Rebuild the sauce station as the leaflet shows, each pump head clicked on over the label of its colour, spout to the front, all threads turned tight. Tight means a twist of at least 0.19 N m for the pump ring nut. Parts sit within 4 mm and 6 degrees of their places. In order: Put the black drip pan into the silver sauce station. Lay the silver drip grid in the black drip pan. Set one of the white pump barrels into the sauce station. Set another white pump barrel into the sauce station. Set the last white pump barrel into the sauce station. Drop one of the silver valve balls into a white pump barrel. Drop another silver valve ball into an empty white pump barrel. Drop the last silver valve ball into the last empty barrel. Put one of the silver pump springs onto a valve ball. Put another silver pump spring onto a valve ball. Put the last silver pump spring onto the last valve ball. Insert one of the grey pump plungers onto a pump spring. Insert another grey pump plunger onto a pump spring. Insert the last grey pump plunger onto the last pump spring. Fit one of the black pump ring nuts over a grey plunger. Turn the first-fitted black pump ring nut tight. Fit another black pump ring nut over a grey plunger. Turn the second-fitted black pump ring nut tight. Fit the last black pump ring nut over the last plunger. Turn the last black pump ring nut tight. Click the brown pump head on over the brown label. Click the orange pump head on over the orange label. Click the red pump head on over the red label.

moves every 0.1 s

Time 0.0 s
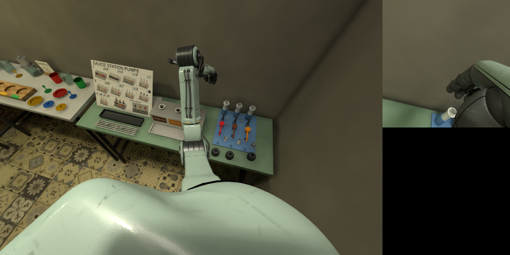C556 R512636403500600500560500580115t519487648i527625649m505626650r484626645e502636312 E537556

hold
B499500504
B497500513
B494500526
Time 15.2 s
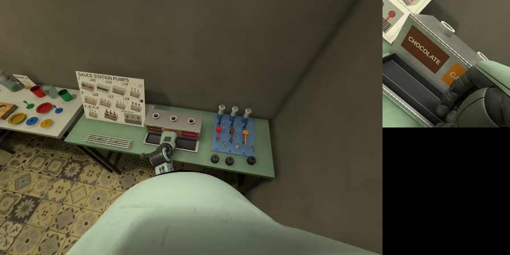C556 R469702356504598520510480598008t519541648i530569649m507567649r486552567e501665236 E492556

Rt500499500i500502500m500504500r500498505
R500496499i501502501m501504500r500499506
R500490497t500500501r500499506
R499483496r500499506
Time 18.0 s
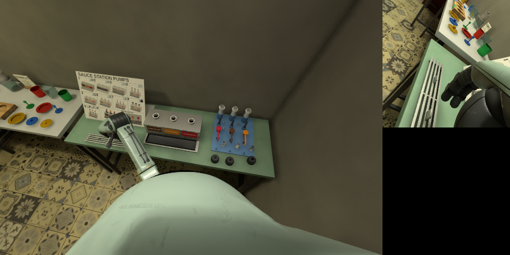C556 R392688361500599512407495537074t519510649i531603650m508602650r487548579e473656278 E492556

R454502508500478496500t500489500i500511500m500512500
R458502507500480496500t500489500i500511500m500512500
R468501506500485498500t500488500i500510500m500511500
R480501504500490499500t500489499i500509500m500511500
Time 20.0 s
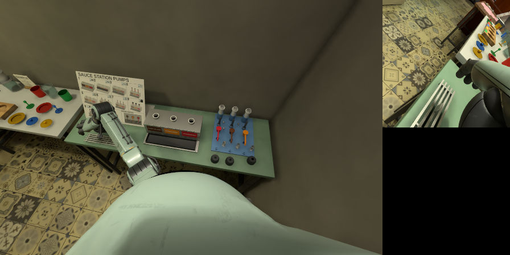C556 R375689364502599512400501508115t520457626i527654627m505656628r484654624e458642294 E492556

R500515500t500507506i500492507m500492507r500492508
R501521499t500510509i500490509m500489509r500489510
R501523499500500499500t500511510i500489510m500489510r500489509
R500522499t500511508i500489509m500489509r500489509
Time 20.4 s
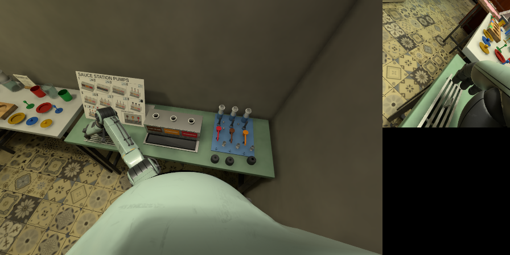C556 R375697364503599512400502508115t520466635i527644637m505645637r484644634e458643293 E492556

R499519499t500509506i500489508m500489508r500495504
R500512500i500494504m500494504r500494504
R501505500t500503502i500496503m500496503
Rt500502501
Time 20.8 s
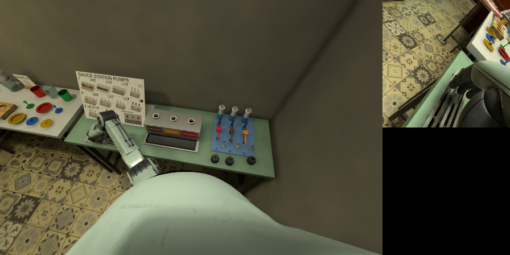C556 R375703364503599512400502508115t520476642i527634644m505635645r484635641e458643293 E492556

Rt500502501m500499500r500498501
Rt500499498i500493503m500495502r500495503
Rt500496498i500496502m500497501r500498501
Rt500502501i500494503m500495503r500496502
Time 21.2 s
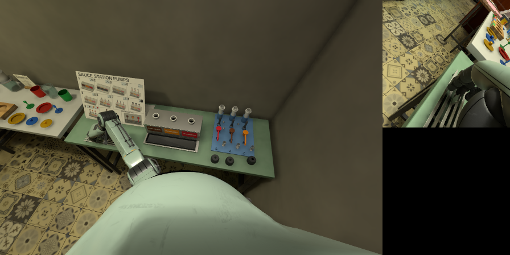C556 R375703364503599512400502508115t520476641i527629647m505631646r484631643e458643293 E492556

Rt500507504i500493503m500493503r500494503
Rt500511506i500490503m500491503r500491503
Rt500511506i500491502m500501500r500489502
Rt500511504r500496500
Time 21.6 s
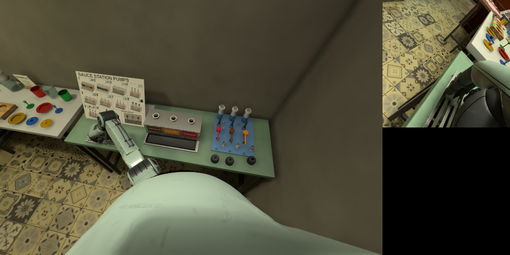C556 R375703364503599512400502508115t519485647i527619650m505627649r484621646e458643293 E492556

Rt500501500i500499501m500497501r500496500
Rt500502500i500497501m500492502r500496500
Rt500505500i500495501m500489502
Rt500509502m500493501
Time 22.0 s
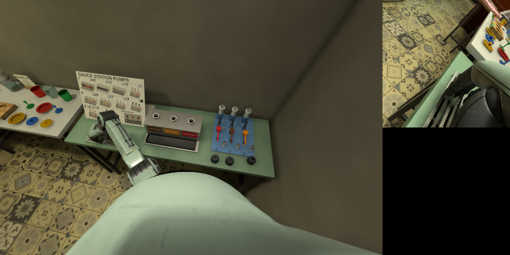C556 R375703364502599512400501508115t520487647i527617651m505625650r484617645e458643293 E492556

Rt500511502i500494500m500489500r500498500
Rt499514504i500491500m500488500r500495500
Rm500487500r500493500
Rt499513504i500495500m501488501
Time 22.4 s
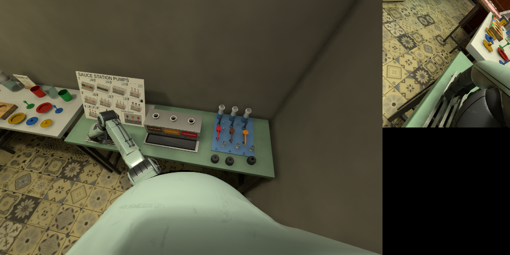C556 R375703364502599512400501508112t520487647i527611650m505625649r484612645e458643293 E492556

R500495500i501499500
R501486500
R505477500t499514504
R510473498i500497500
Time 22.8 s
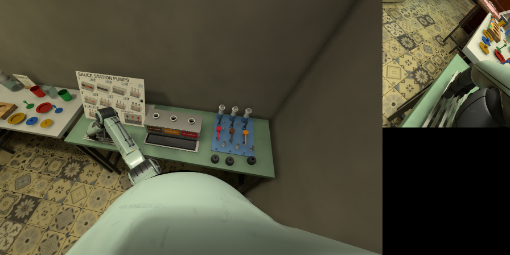C556 R377696364503599512400502508112t520487647i528610650m505625649r484609645e459643292 E492556

R521478496501500500500
R534487493502500500500
R544495491502500499500t500497499i500509500m500502500r500509500
R546499491502500499500
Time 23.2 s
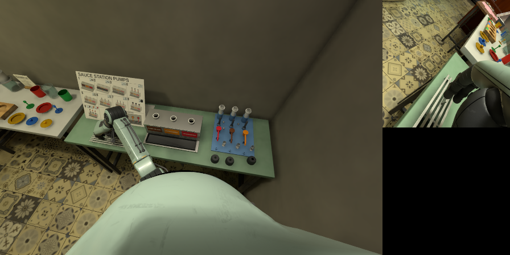C556 R390690361502599515400501508092t519500651i527609651m506614650r484611646e468650287 E492556

R528501495i500508499
R508501499t500498499
hold
R499501500500500500500t500497499i500503500m500502500r500502500
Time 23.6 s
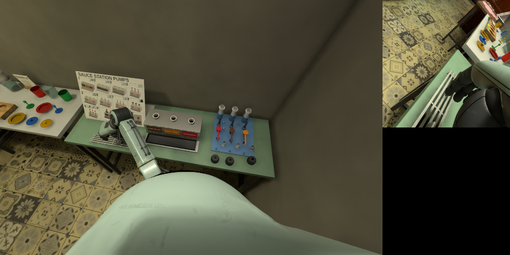C556 R397690360503599516400501508103t519495649i527617650m506617650r484618645e472653284 E492556

R495501501t501494499i500504500m500506500r500506500
R490502502499500500500t501491498i500506499m500509499r500509499
R485503504498500500500t500490497i500510497m500511498r500510498
R483504505t500488495i500512495m500511495r500510496
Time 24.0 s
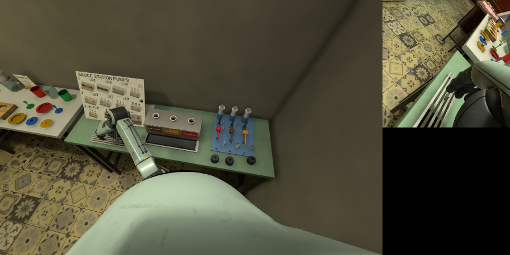C556 R392691361502599514400501508115t520487647i528624649m506626649r484627645e469651286 E492556

R482503504499499500500t500491495i500510495m500509495r500508496
R483503503499499500500
R485502504499500501500
R488503503r500501499
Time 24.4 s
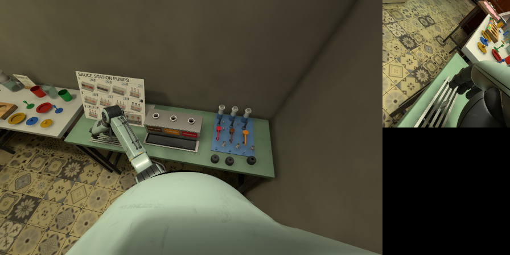C556 R384693363502599512400501508115t520478642i528634644m506635644r484635641e465648290 E492556

R492502502499500500500
hold
hold
hold
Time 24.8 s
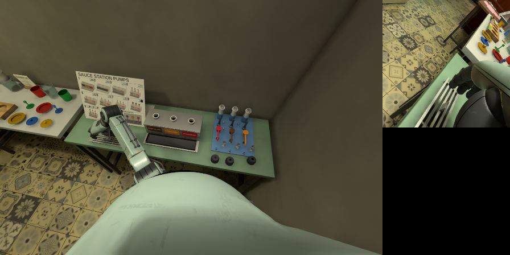C556 R383693363503599512400502508115t520478642i528634644m506635644r484635640e463646291 E492556

R501509500t500501501i500499501m500499501r500499501
R501519500501500501500t500502501i500499500m500499500
R501522500t500506502i500497501m500498500
R501518500t500501500i499500500m500499500
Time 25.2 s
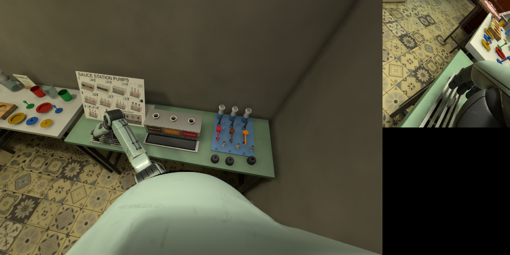C556 R383701363502599512400501508115t520481644i528632644m506633644r484634641e464647290 E492556

R501510499t500499500i500501500m500500501
R500503499t500497499
hold
Rt500501501i500498501m500499501r500498501
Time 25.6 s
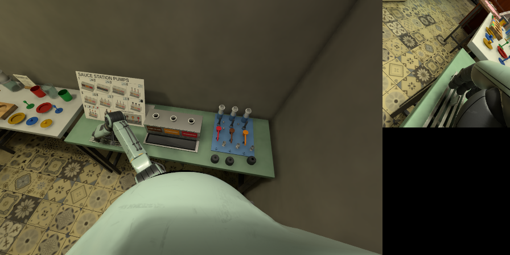C556 R383703363502599512400501508115t520479643i528634644m506634645r484634641e464647290 E492556

Rt500505503i500495503m500495503r500494503
Rt500509505i500492505m500492504r500491504
Rt500511505i500490505m500489504r500489503
Rt500511503i500489503m500489502r500489502
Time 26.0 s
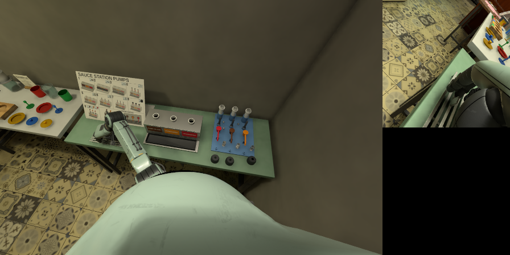C556 R383702363502599513400501508115t519486647i527625649m506626649r484623645e464648290 E492556

Rt500503501i500499500m500500499r500497501
Rt500507502i500501500m500499500
Rt500512502i500499500m500497500
Rt500513503
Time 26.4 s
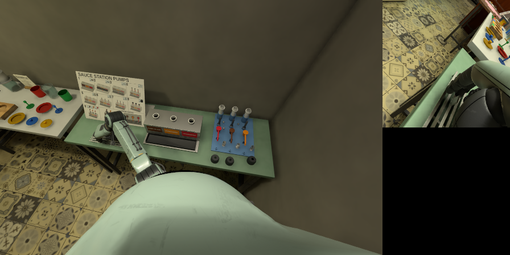C556 R383702363502599512400501508115t520490648i527621650m505629648r484622646e464647290 E492556

Rt500514503i500492502m500489502r500499500
Ri500494502m500486502r500495500
hold
hold
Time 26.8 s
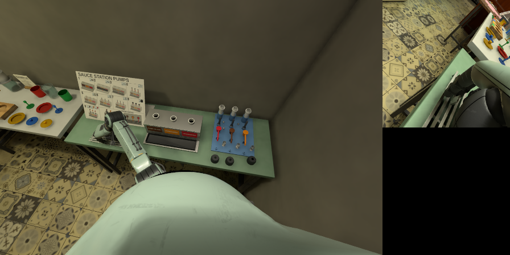C556 R383702363502599512400501508112t520491649i527615652m505629649r484618646e464647290 E492556

R501491500t499512503
R503480500
R508474499
R515475497
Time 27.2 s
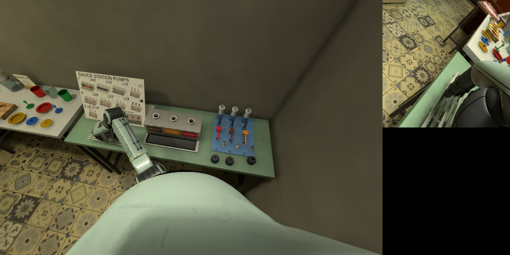C556 R386694362502599513400501508112t520491649i527614652m505629649r484618646e465648289 E492556

R528482495501500500500
R540490493503500499500
R548497491503500499500t498512503m501486502
R551499491503500499500
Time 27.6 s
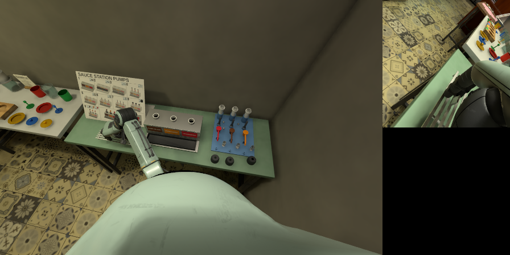C556 R404690359502598517400500508112t520490648i527614652m505629649r484618646e474654282 E492556

R552500490503500498500
R552501490503500498500
R551501492503500498500
R551501494503500499500
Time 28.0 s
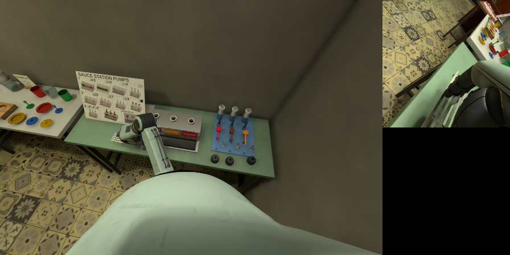C556 R426690355503597523400501508112t520490649i527614652m505629649r484618646e486660272 E492556

R551501496503500499500t497512503m501486502
R550502498502500498500
R546502501501500498500
R541502504
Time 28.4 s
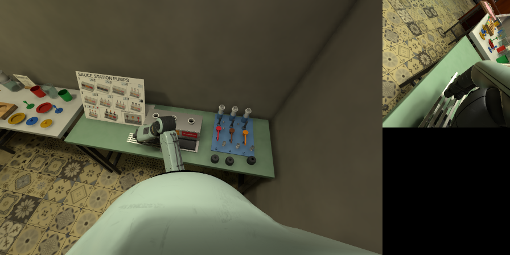C556 R447691355503597526400502507098t517499650i527614652m506618650r484618646e493663265 E492556

R539503506t502511502m500495500r500501500
R539503507t503506501i500499500m499500500
R537503508t502490498i500507498m499502499
R522502505t501490498i500504498
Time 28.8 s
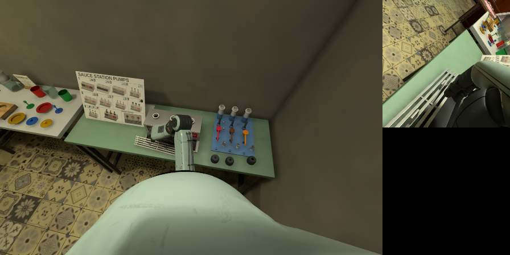C556 R463692358504597526400502507097t519500651i527617651m505617650r484618646e497663265 E492556

R507501502t500493499i500505499m500499500
Rt500495499i500503499m500501500
R499500500500500500500t500496499m500503500r500503500
R497501497502501500500t500493498i500504499m500507500r500506500
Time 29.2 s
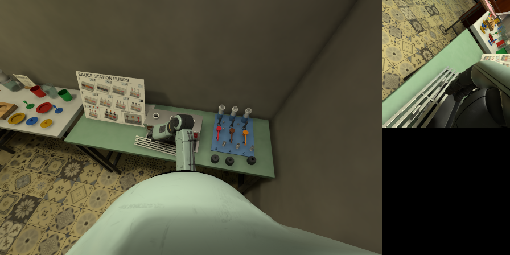C556 R464692358504597525400502507106t519494649i527620650m505618650r484619646e497663265 E492556

R493501493504501499500t500492497i500507498m500509499r500509499
R490501490505502499500t500489496i500509496m500511497r500510497
R489502490505502499500t500489495i500510495m500511495r500511495
R489502490506502499500t500491495i500508495
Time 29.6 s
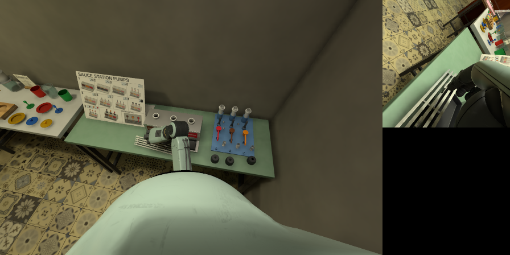C556 R459693354506594533401503511115t519481644i527631646m505632646r484633642e497664258 E492556

R489502490506502500500i500505497
R489502490506502500500t502498499
R489502490506502499500t501500500
R489502490506502499500r500500499
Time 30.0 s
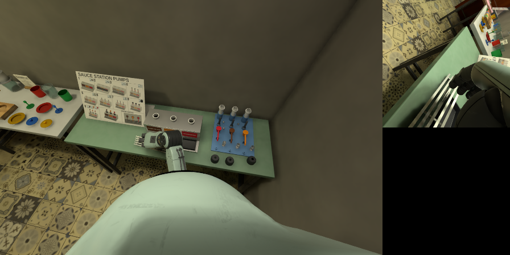C556 R455693351508591540401503514115t521478643i527634644m505634645r484635641e497665249 E492556

R489502490506501499500t499500499
R490502491505501499500
R492501492505502500500t499500500
R495501495
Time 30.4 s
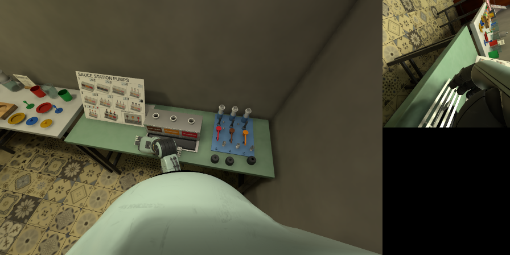C556 R451694347511588547402503517115t520478642i527634644m505634645r484635640e499665241 E492556

R498501498501500500500
hold
R500500500
Rm500499500r500501500
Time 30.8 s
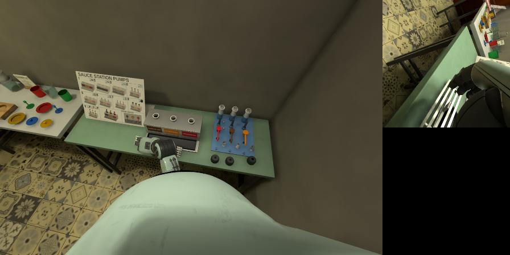C556 R450694346511587547402503517115t519478642i527634644m505634645r484635640e500665240 E492556

R500503502t500501500r500499501
R501508505t500505502i500498501m500498501
R502512506t500501501i500499501m500499501
R502513507t500501500i500499500m501500500
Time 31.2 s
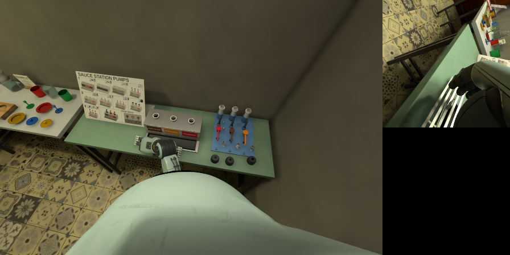C556 R451698349511587547402503517115t519481644i527633644m505633646r484634641e499665241 E492556

R501511507t500498499
R501509505500499500500t500499500i500500501
R501506503i500500501
Rm499500500
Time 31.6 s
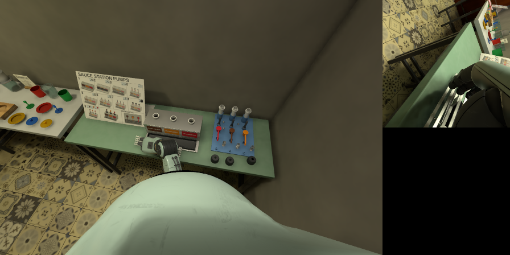C556 R451701351511587547401503516115t519479643i527633645m506633645r484634641e499665242 E492556

hold
R500500500t500501501i500498501
Rt500505503i500495503m500497503r500496502
Rt500508504i500492504m500493504r500493504
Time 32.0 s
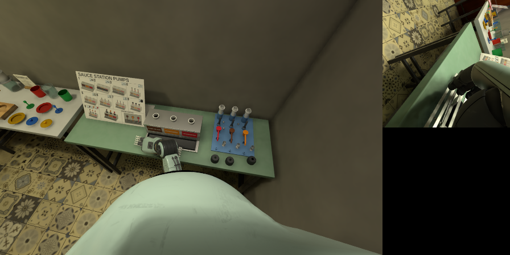C556 R451701351511587547401503516115t519482645i527630647m505632647r484632642e499665242 E492556

Rt501510504i500490504m500490504r500490504
Rt501511503i500489502m500489502r500489503
Rt500501500i500490501m500501499r500490501
Rt500499500i500495500
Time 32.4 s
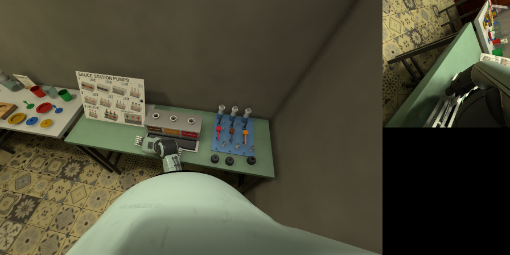C556 R451701351511587547401503516115t520487647i527617650m505628649r484620645e499665242 E492556

Ri500501500m501500500
Rt500505501i500499501m500497501
Rt500512502i500495501m500495501
Rt500514503i500492501m500494501
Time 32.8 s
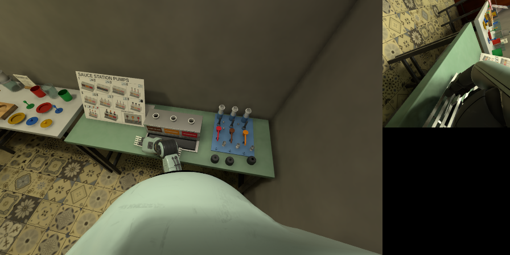C556 R451701351511587547401503516112t520490648i527613651m505629648r484618645e499665242 E492556

hold
Rt499513503i500493500m500487502r500497500
Rt499512503r500495500
Ri500496500
